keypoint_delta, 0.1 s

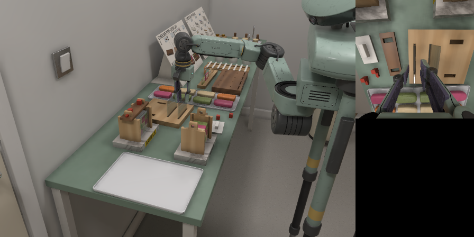R 21 595 1240, 0 100 0, -93 0 38, 26. Base. Camera 694, 0 49 87, 100 0 0

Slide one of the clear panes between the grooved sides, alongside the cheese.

R500500500476500510525500490 B500500500
